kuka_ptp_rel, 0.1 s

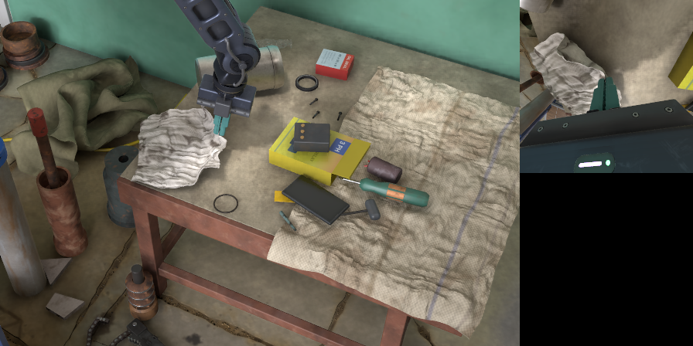R joints -8 79 -10 77 33 34 -63, 899 -38 56, -11 13 -99, 62 -77 -17, 2. Camera 172 -1022 1246, 44 51 -74, 76 -65 0

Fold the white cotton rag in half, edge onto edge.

PTP_REL {A1 1.14, A2 1.66, A3 0.51, A4 -3.11, A5 -0.59, A6 3.44, A7 -0.71}
GRIP(1.6)
